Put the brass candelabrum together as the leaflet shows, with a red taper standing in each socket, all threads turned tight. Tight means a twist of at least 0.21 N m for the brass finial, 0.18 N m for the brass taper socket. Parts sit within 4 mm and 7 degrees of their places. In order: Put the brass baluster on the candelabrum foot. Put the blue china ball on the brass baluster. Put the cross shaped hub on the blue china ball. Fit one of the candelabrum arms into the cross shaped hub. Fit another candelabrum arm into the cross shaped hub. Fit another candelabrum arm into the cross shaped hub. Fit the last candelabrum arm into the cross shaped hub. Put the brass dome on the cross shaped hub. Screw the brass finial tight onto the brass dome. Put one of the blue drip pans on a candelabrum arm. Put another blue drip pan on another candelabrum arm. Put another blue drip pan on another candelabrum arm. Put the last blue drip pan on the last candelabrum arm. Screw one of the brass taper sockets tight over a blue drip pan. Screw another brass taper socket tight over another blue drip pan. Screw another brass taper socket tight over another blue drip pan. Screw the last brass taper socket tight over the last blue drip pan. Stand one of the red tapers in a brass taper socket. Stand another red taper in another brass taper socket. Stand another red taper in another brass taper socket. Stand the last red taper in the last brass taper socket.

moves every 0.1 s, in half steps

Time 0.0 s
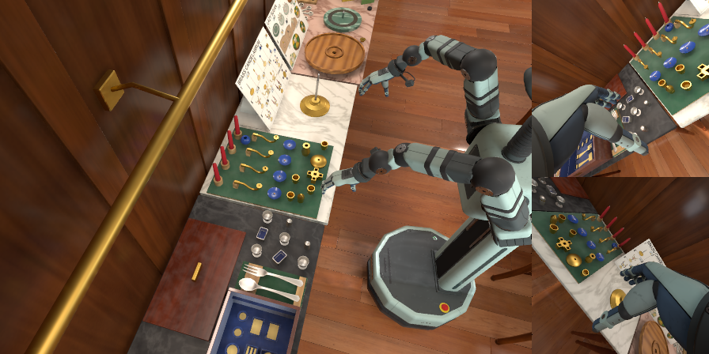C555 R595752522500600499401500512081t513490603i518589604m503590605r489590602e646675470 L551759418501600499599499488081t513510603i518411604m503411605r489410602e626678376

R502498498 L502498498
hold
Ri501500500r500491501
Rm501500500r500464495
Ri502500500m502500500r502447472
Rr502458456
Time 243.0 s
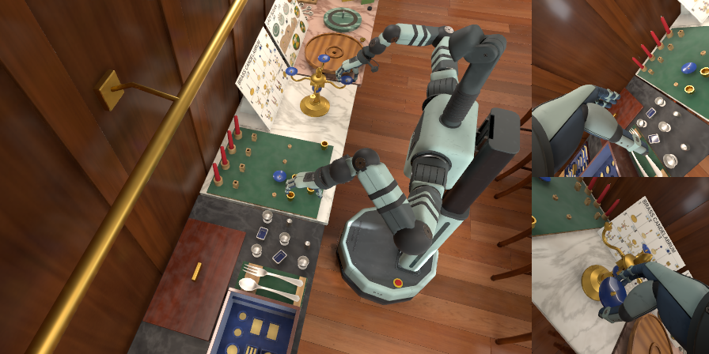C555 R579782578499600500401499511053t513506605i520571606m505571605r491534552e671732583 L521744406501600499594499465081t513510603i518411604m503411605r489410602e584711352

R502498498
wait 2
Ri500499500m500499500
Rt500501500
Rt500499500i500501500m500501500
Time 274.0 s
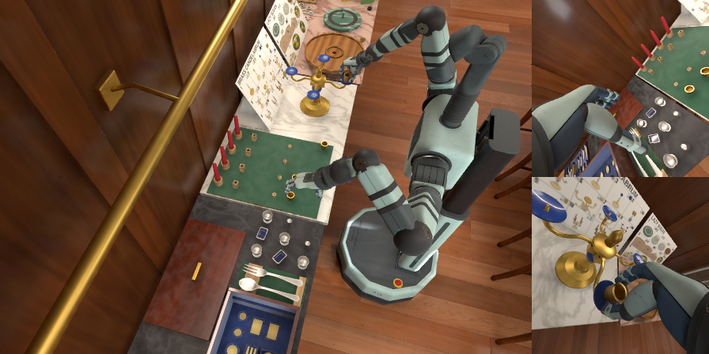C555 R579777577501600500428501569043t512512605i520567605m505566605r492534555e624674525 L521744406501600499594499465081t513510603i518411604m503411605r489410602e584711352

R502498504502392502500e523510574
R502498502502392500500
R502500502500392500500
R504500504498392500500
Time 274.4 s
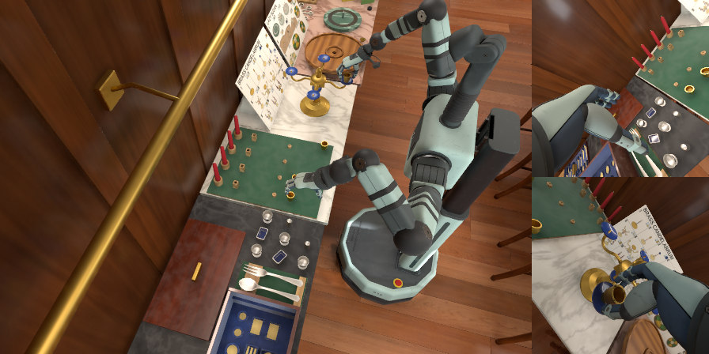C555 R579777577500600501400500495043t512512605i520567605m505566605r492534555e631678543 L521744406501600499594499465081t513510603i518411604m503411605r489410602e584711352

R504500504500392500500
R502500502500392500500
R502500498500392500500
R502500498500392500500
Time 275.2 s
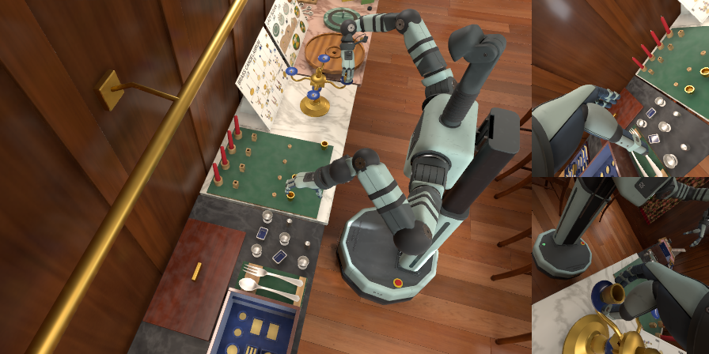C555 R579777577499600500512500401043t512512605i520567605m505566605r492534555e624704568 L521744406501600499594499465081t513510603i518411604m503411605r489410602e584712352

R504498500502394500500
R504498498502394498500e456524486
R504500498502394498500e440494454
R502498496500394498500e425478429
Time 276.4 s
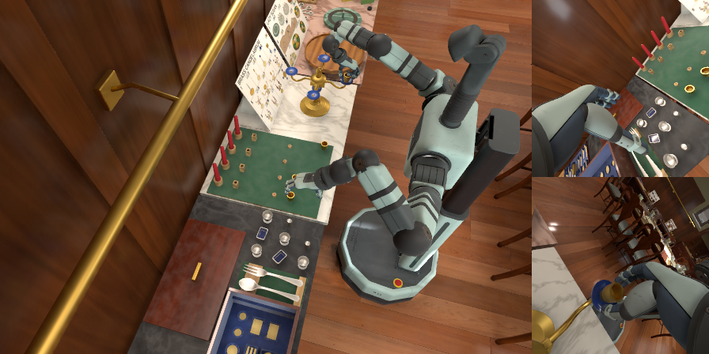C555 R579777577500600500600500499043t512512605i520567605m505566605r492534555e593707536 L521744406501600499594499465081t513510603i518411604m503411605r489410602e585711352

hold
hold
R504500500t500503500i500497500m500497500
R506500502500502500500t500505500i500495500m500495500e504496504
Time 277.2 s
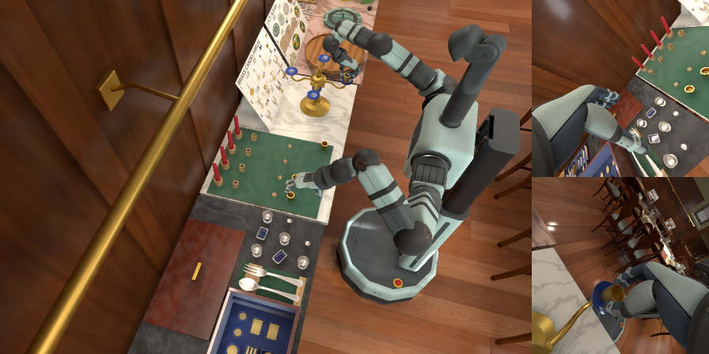C555 R579777578500600500600500498028t512518605i520559606m505559605r492534555e594706536 L521744406501600499594499465081t513510603i518411604m503411605r489410602e585712352

Rt500500499i500494500m500495500
R504502500500504500500t500502500i500498500m500499500
R504502500500526502500t501511498i500496499m500496499r500500499
R502502502500554502500t502520495i499493498m500493497r500500498
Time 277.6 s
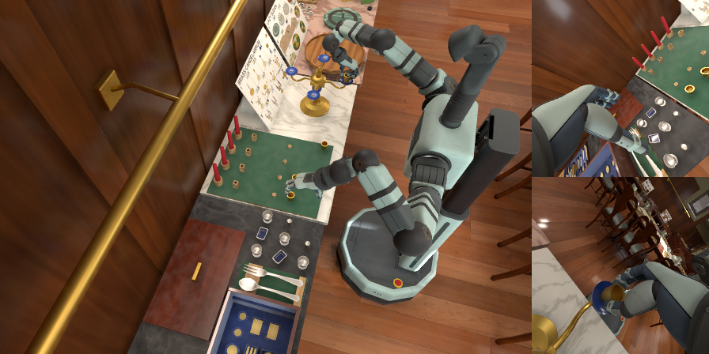C555 R579777578500600500599500484025t512520605i520557606m505558606r492534555e597705540 L521745406501600500594499465081t513510603i518411604m503411605r489410602e585712352

R502500502498582502500t503525492i499489496m499489495r500500497
R504500500498602502500t503523492
R504498500500610500500t504522493r500500498
R502498498500610500500i498490497r500500498
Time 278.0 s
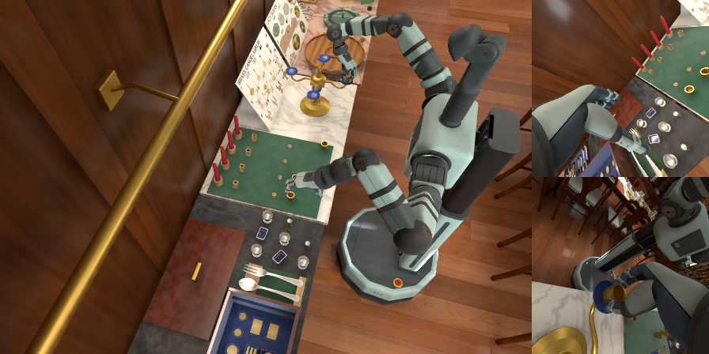C555 R579777578500600500560500420023t511521604i521556605m505557605r492534552e614702560 L521744406501600499594499465081t513510603i518411604m503411605r489410602e585712352

R502498498500610500500r500500498
R502498498500610502500
R502500500500610502500r500500498
R502498500500610500500
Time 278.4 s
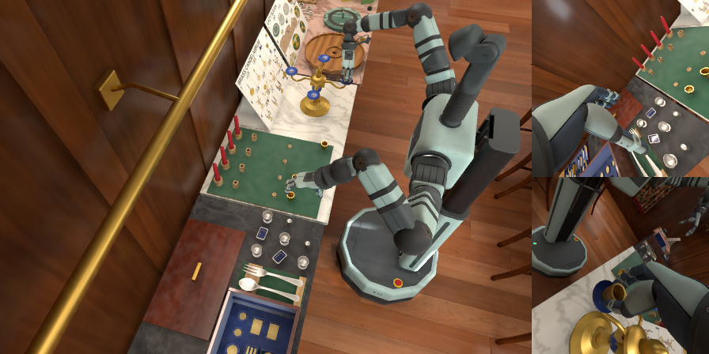C555 R579777578500600500480500402023t512521604i520556605m505557605r492534549e632697567 L521744406501600499594499465081t513510603i518411604m503411605r489410602e585712352

R502498500500610500500e586466499
R502498498500610500500i498489497r500501498
R502498498500610500500
R502498500502610500500
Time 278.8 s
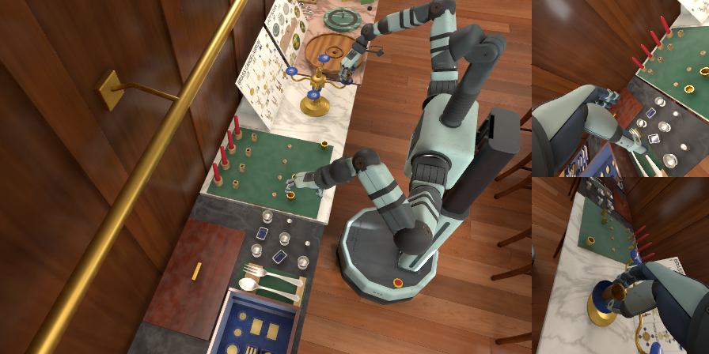C555 R579777578501600500414501450023t512521604i520556605m504557605r492535547e650690566 L521744406501600499594499465081t513510603i518411604m503411605r489410602e584711352

R502500500502610500500e510448446
R502498500502610500500r500501500e449432410
R502498500502610500500e405432383
R502498500500610502500e395452379
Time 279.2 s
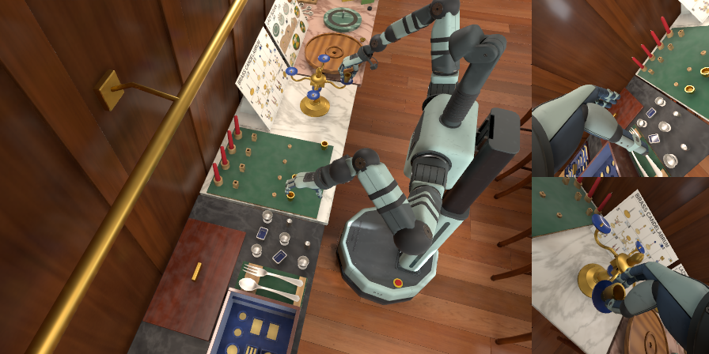C555 R579777578501600500405501531023t512522604i520557605m504557605r492536547e643677548 L521744406501600499594499465081t513510603i518411604m503411605r489410602e584711352

R502498498500606502500
R502498500500602500500
R504500500500602500500
R502500500502604498500
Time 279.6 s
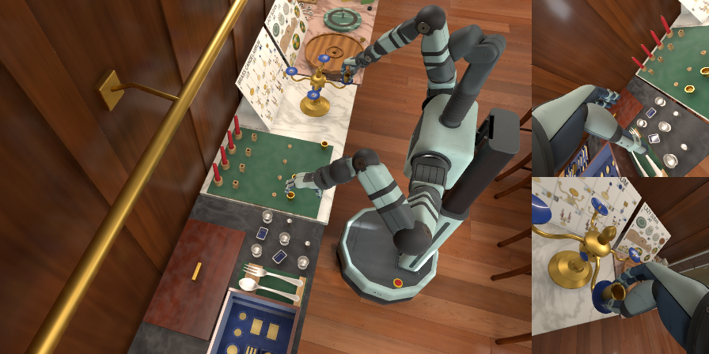C555 R579778578500600499454501589023t513522604i520557605m504557605r492536547e624674525 L521744406501600499594499465081t513510603i518411604m503411605r489410602e584711352

R502498500500606498500e428530435
R502498500500610500500
R504500500502612502500
R504498500502612500500
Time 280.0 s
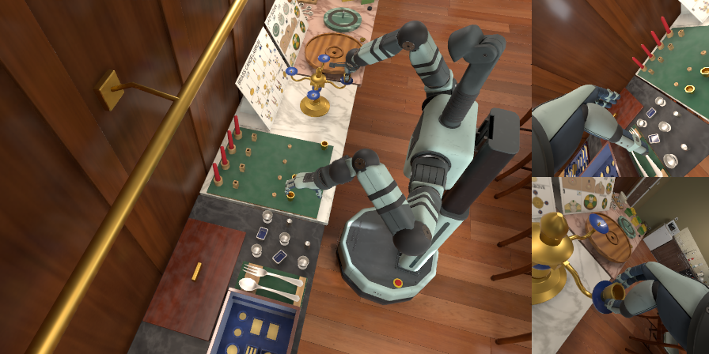C555 R579778578500600500534500594023t513522604i520557605m504557605r492536547e610681515 L521745406501600499594499465081t513510603i518411604m503411605r489410602e585711352

R504498500500612500500
R504500502500610500500
R504498500500610500500
R504498500498610502500
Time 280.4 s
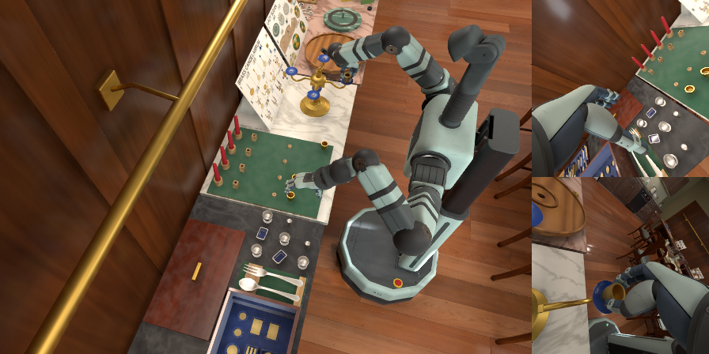C555 R579778578500600501593499537023t513522604i520557605m504557605r492536547e601691523 L521745406501600499594499465081t513510603i518411604m503411605r489410602e585712352

R506500500498610502500
R506500500500610500500
R504498500498610500500
R504498500498610500500e515536578
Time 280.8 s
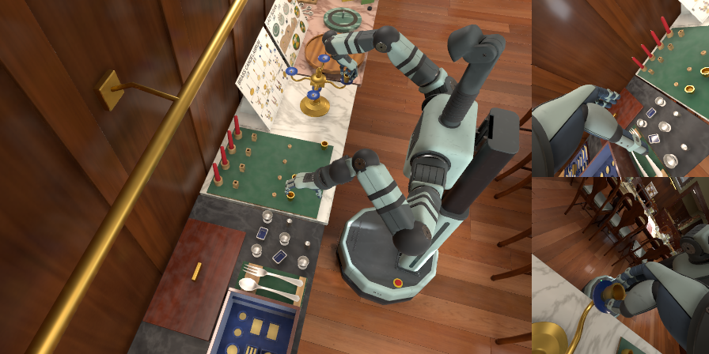C555 R579778578501600501590500456023t513521604i520557605m504557605r492536547e598701539 L521745406501600499594499465081t513510603i518411604m503411605r489410602e585712352

R506500500498610500500t502521493i498487496
R506500500500610502500
R504500498500598502500e559516584
R504498498498578500500e571512577
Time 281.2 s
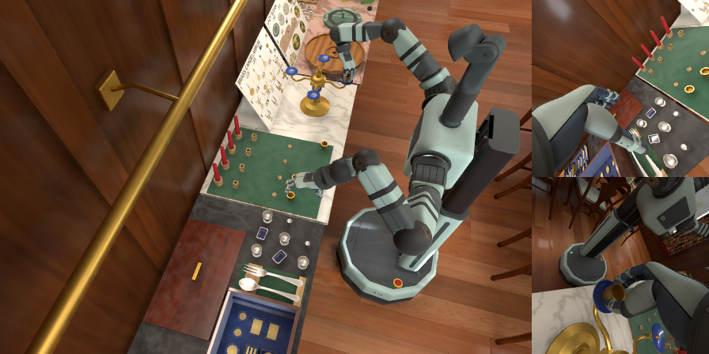C555 R579778578500600501534501406023t512521604i520556605m504557605r492536547e608706557 L521744406501600499594499465081t513510603i518411604m503411605r489410602e585712352

R504498500498548500500
R502498500500518500500
R502498498
hold
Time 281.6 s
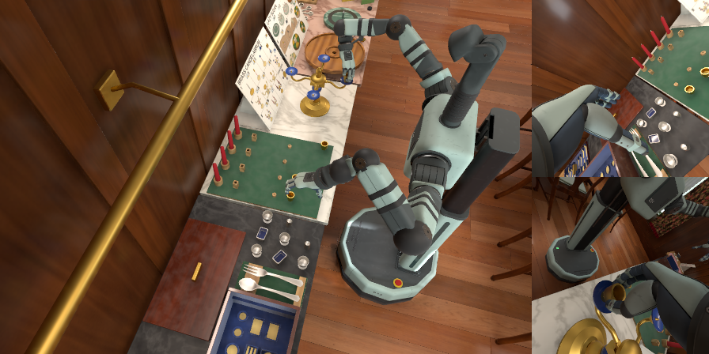C555 R579778578501600501519501402023t511521604i520556605m504557605r492536547e615707564 L521744406501600499594499465081t513510603i518411604m503411605r489410602e585712352

Rt504519494i498489497m500490497
Rt502509498i499495499m500496499
R502498498500498500500t499500500i500501500m500501500
Rt500499500
R502500498500498500500
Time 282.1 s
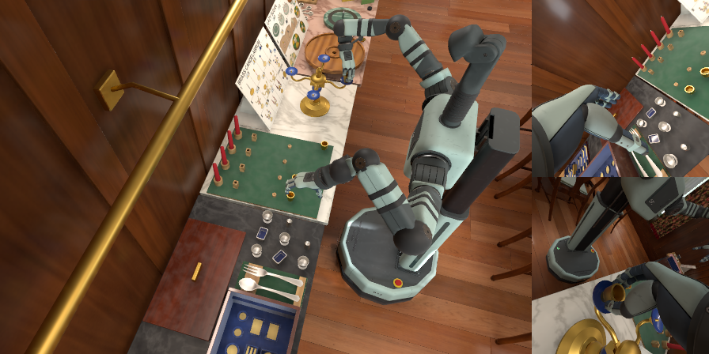C555 R579778578501600501520501402027t511519605i520558605m504559605r492536547e615707564 L521744406501600499594499465081t513510603i518411604m503411605r489410602e585712352

Rt500500499i500501500m500501500
Rt500499500i500502500m500502500
R504498500500496500500t500495500i500506500m500506500r500500501
R504498500500490500500t501491500i500508500m500508500r500499504
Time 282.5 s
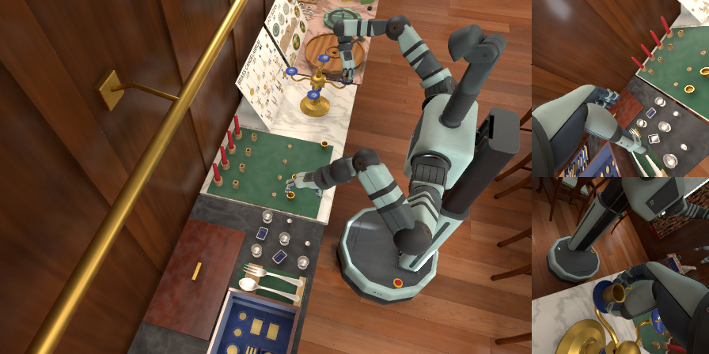C555 R579778578501600501522500402031t511517604i520560605m504561605r492536547e614707563 L521744406501600499594499465081t513510603i518411604m503411605r489410602e585712352

R502500498500460502500t501494500m501506500r500499504
R500500498500420502500m501502500r500499505
R500498496502398500500t501500500r500499504
R500496496502392500500r500499503
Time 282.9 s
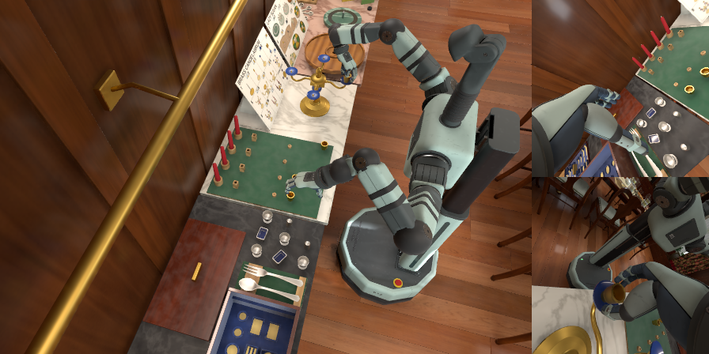C555 R579778578501600501567500426043t512511604i520566605m505567605r492534553e604703550 L521744406501600499594499465081t513510603i518411604m503411605r489410602e585711352

R502496498500392500500r500500502
R504498498500394500500
R504500500502394500500
R502498500502394500500
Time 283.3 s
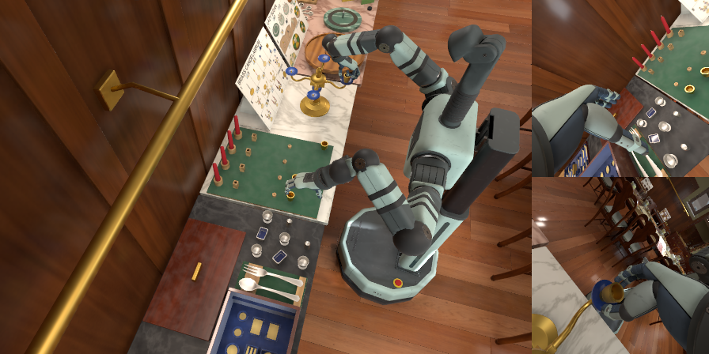C555 R579778578500600500600500499042t513512604i520567605m505567605r492534555e599696531 L521744406501600499594499465081t513510603i518411604m503411605r489410602e585712352

R502498500500394500500
R502500502500392500500
R502500502500392500500e528460444
R504498502500394500500e542456470
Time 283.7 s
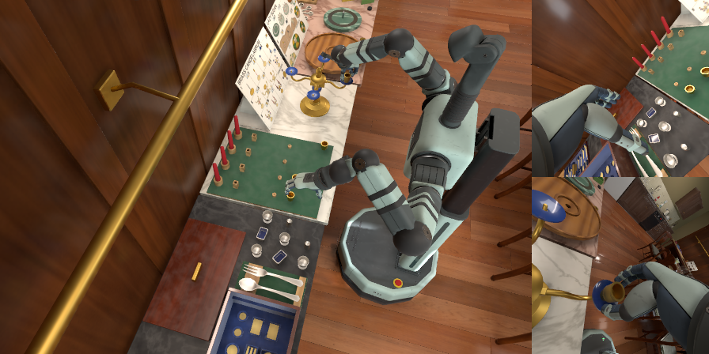C555 R579778577501600500569500572042t513512604i520567605m505567605r492534555e603688516 L521744406501600499594499465081t513510603i518411604m503411605r489410602e585711352

R504498502500394500500
R502500502500392502500
R500498502500392502500
R500498502500392500500
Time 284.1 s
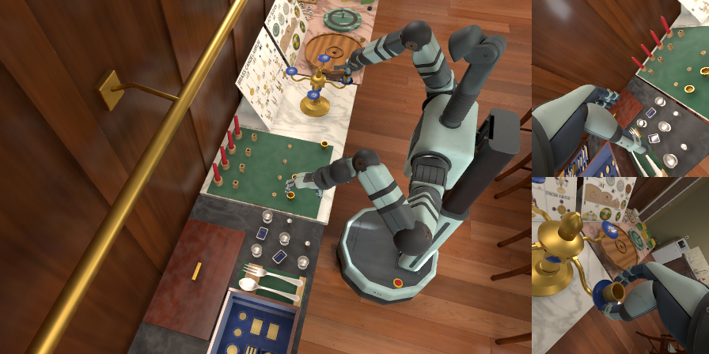C555 R579777577501600499495501600042t513512604i520567605m505567605r492534555e614679514 L521744406501600499594499465081t513510603i518411604m503411605r489410602e584711352

R502500502500392500500e556472554
R502502502500392502500e546482560
R502500504500394502500e530496564
R502498504500394500500e537504584
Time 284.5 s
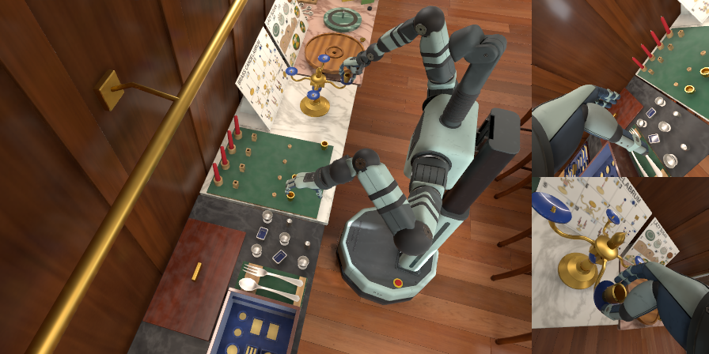C555 R579777577500600500424501566042t513512604i520567605m505566605r492534555e623675526 L521744406501600499594499465081t513510603i518411604m503411605r489410602e584711352

R502498502500392500500
R504500502500390502500
R504500504500390502500
R502500502500392500500
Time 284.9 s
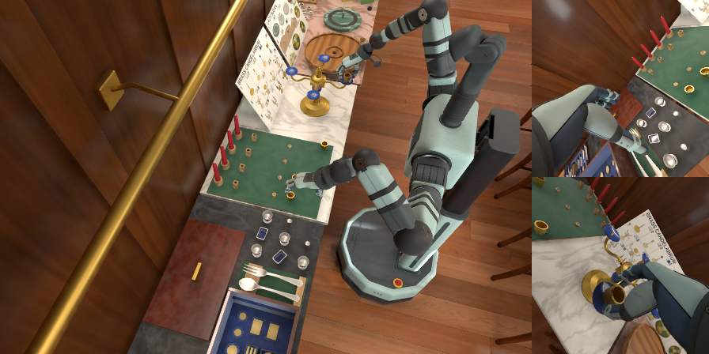C555 R579777577500600500401500489042t513512604i520567605m505566605r492534555e632679547 L521744406501600499594499465081t513510603i518411604m503411605r489410602e584711352

R502500500500392500500
R502500500500392500500
R502500500500392500500
R504500500500392498500
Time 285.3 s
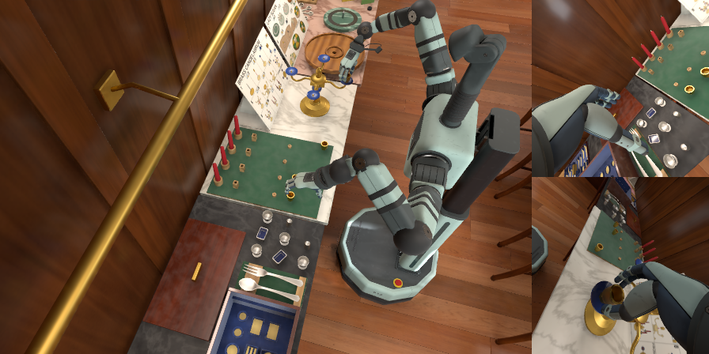C555 R579777577500600500441500420042t513512604i520567605m505567605r492534555e629691560 L521744406501600499594499465081t513510603i518411604m503411605r489410602e584711352

R504500500500394498500
R504500498500394500500
R504498500500394500500
R504498500502394500500e468554514
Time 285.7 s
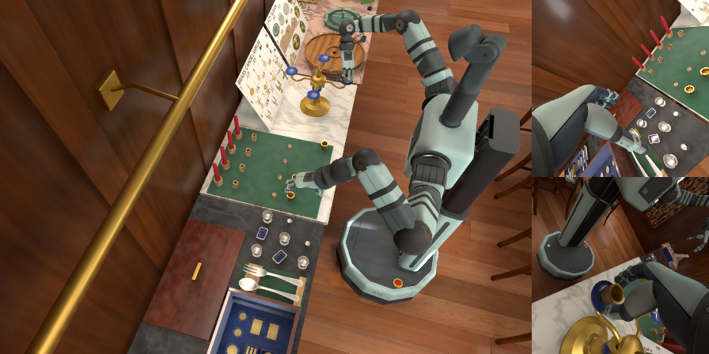C555 R579777577500600500519500402042t513512604i520567605m505566605r492534555e623707569 L521744406501600499594499465081t513510603i518411604m503411605r489410602e585712352

R504500500502394498500
R502498496502394498500e444506466
R502500496500394498500e430482437
R502498496500394498500e419476413
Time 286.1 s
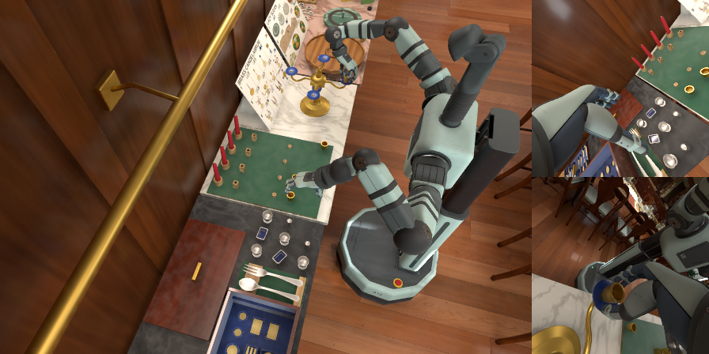C555 R579778577500600500584500446042t513512604i520567605m505566605r492534555e611708562 L521744406501600499594499465081t513510603i518411604m503411605r489410602e585711352

R504500498500412498500e419486403
R504500498500440500500e425492393
R504498500500456500500
R504496502502468500500
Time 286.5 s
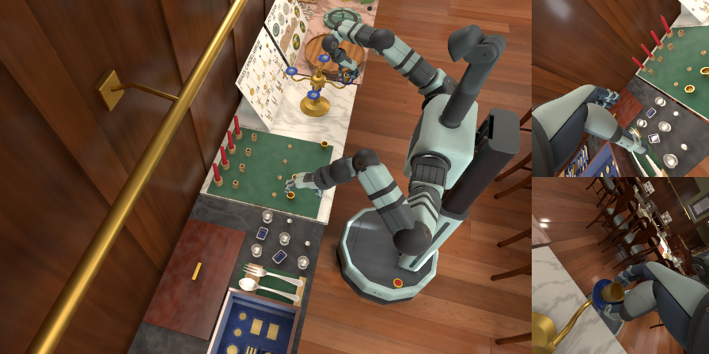C555 R579778577501600499600499495042t513512604i520567605m505566605r492534555e595707539 L521744406501600499594499465081t513510603i518411604m503411605r489410602e585712352

hold
R506498502
hold
hold
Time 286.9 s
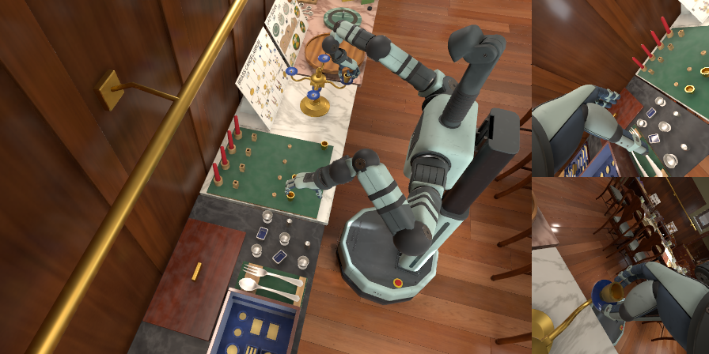C555 R579777577501600500600499501042t513512604i520567605m505566605r492534555e593707534 L521744406501600499594499465081t513510603i518411604m503411605r489410602e585712352

hold
R504500502t500502500i499498500m500498500
R506502504498502502500t500505500i499495500m500495500e504494504
Ri500495500m500495500
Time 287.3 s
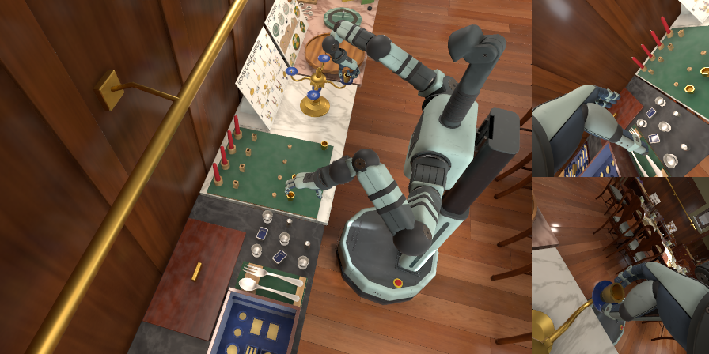C555 R579778577500600499600500500039t513513604i520565605m505564605r492534555e593707534 L521744406501600499594499465081t513510603i518411604m503411605r489410602e585712352

Rt500505500i500495500m500495500
Rt500504500i500495500m500495500
Rt500504500i500494500m500495500
Rt500504500i500494500m500495500
